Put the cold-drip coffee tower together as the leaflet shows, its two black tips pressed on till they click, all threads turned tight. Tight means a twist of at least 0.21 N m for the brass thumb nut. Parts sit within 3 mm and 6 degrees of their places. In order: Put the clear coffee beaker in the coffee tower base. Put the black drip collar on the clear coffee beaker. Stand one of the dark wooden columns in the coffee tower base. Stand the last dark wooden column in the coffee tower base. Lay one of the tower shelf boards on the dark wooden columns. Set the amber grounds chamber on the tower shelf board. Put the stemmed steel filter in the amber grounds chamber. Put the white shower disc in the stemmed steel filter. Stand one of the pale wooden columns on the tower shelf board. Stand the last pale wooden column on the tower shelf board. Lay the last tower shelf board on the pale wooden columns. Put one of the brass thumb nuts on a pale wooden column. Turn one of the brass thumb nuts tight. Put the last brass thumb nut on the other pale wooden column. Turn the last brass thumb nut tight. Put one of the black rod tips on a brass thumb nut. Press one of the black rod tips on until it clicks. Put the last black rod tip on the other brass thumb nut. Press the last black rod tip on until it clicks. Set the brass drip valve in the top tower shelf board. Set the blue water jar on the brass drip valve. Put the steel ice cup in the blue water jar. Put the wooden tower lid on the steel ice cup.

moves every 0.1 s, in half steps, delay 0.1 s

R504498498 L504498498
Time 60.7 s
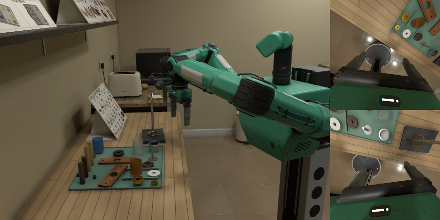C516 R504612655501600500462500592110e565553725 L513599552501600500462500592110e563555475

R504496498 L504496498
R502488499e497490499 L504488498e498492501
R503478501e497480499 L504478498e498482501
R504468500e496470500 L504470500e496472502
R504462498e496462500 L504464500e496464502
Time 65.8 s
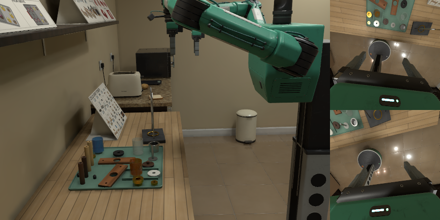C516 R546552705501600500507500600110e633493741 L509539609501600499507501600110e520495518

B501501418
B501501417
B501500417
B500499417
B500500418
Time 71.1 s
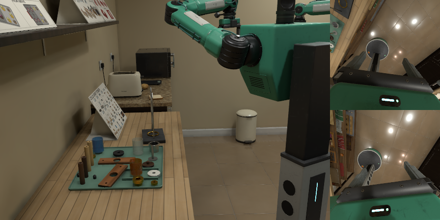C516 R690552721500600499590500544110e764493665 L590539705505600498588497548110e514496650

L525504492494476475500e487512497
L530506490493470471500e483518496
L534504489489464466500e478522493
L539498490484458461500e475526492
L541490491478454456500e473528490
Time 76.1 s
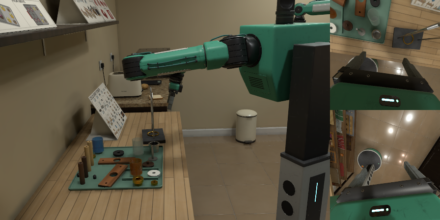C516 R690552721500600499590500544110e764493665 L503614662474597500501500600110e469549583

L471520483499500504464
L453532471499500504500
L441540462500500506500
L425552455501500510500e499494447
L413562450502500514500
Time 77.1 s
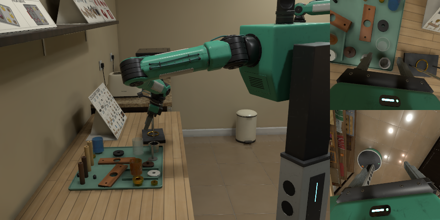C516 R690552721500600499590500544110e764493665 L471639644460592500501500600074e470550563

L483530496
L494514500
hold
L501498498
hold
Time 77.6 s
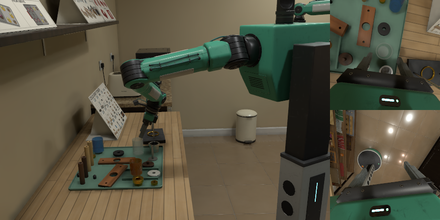C516 R690552721500600499590500544110e764493665 L466646642459591500501500600074e470552563

L500500498
L495508497
L490518494498500500500
L484528494
L481534497e500506515
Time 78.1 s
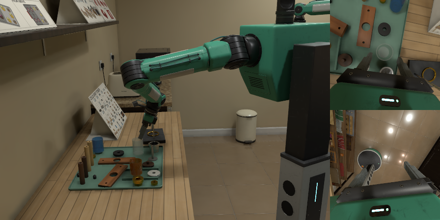C516 R690552721500600499590500544110e764493665 L465648642459591500500501600074e470552563

L483536496
L485532498500500502500
L489524497
L493516498
hold
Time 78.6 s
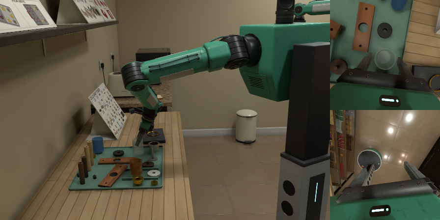C516 R690552721500600499590500544110e764493665 L460657641458591499500501600074e470555566

L500500498500500500478
hold
hold
hold
hold
hold
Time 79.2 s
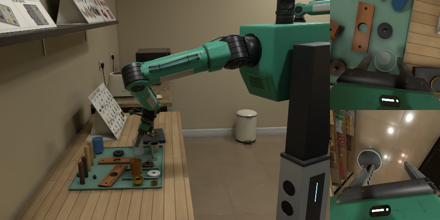C516 R690552721500600499590500544110e764493665 L460659641458591499500501600073e470555566

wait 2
L501498498500500500493
L501494498
L501490498
L502482500
L502474500
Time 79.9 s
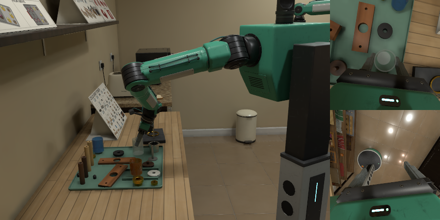C516 R690552721500600499590500544110e764493665 L460658641458591499500501600057e470555566

L501460498
L504448499
L512440507500498500500
L523438519
L542446537500498500500
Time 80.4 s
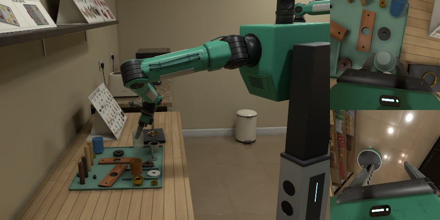C516 R690552721500600499590500544110e764493665 L461647642458591499500501600057e470551562

L560454555500496500500e496502555
L576466569500494500500e498512579
L588476578500494500500e504524594
L593488581500494500500e510530605
L592492584502496500500e518528609
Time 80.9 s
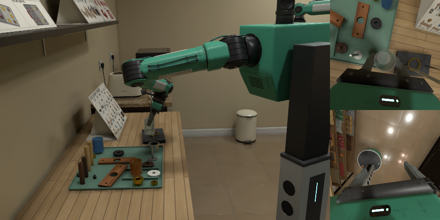C516 R690552721500600499590500544110e764493665 L478636658458591497496501600057e469554578

L583496582502496500500e525530607
L571500583502496500500e531526604
L549506576e531520589
L524508568502498500500
L497512554
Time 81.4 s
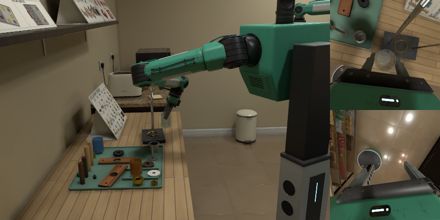C516 R690552721500600499590500544110e764493665 L498636682459591496492501600057e476560606

L473514546
L446520541
L431524536
L429528531e509504518
L439528526e509504518
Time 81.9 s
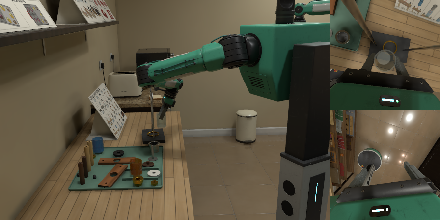C516 R690552721500600499590500544110e764493665 L488641695459591496491500600057e480563614

L457526517
L475522508
L490512501
hold
hold
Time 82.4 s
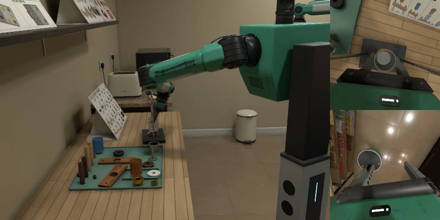C516 R690552721500600499590500544110e764493665 L478648700459591496492500600057e481565616

hold
L500498498
L498502499498500500500
L498506499
L499508496
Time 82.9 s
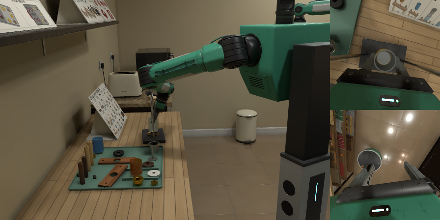C516 R690552721500600499590500544110e764493665 L478649700459591496492501600057e482565617

L499508496500500502500
L497508497
L498508499
L500508498
L500508498
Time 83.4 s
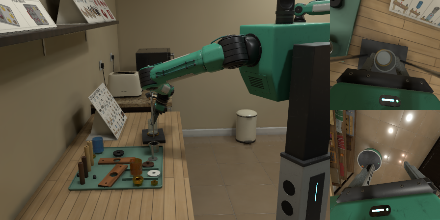C516 R690552721500600499590500544110e764493665 L477652700458591496492501600057e482567617

L500508498
L501508498
L501508498
L500508498
L500504498
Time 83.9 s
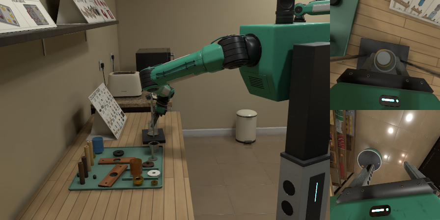C516 R690552721500600499590500544110e764493665 L477655700458591496492501600057e483568618

L500498498
hold
hold
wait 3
L500498498500500500514
hold
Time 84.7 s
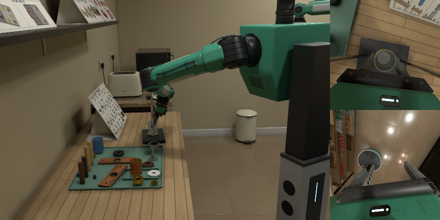C516 R690552721500600499590500544110e764493665 L477655700458591496492501600059e483568618

hold
hold
L503498497
L514492497
L531486498
L550478502
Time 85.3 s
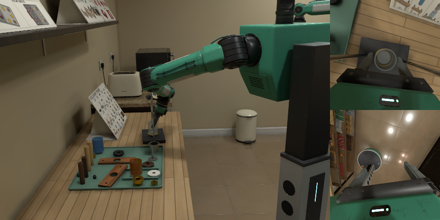C516 R690552721500600499590500544110e764493665 L479654700458591495492501600071e483568618

L566472500
L576470489
L579472478e502494510
L564480461
L546490445
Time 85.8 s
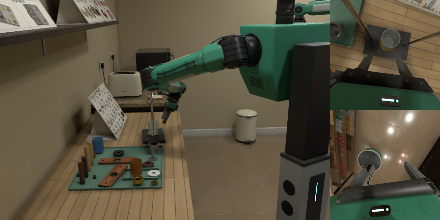C516 R690552721500600499590500544110e764493665 L496647698458591496492501600071e484568620

L523500430
L502502421
L476500415e468486434
L453498415499500496497e463474419
L427492418500502494500e463470404
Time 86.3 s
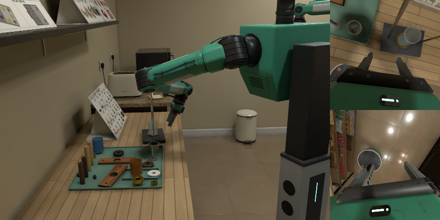C516 R690552721500600499590500544110e764493665 L501646680458591496492501600071e478567607

L412486422500502492500e465462395
L401482426499504490500e471454396
L394480434501504487500
L393478439500504485500
L392478441501504487500
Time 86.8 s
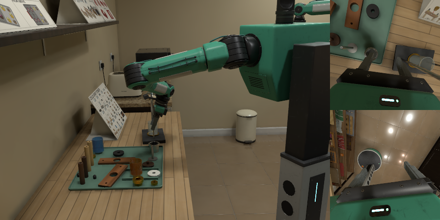C516 R690552721500600499590500544110e764493665 L477643659466594497495501600068e470556579

L394484441501504487500
L398494442499504488500
L407508450499504490500
L421526458500504492500
L438544466500502494500e500502500
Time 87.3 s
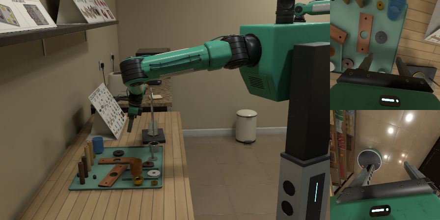C516 R690552721500600499590500544110e764493665 L449641644477597499499501600068e470549560

L455558477500502494500
L472568487
L488570493500502498500
L497556497
L500536498
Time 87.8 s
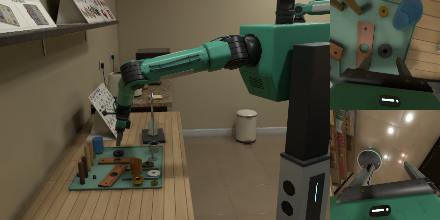C516 R690552721500600499590500544110e764493665 L437657638483598499501501600068e470553563

L500518500
hold
hold
L501496498
hold
hold
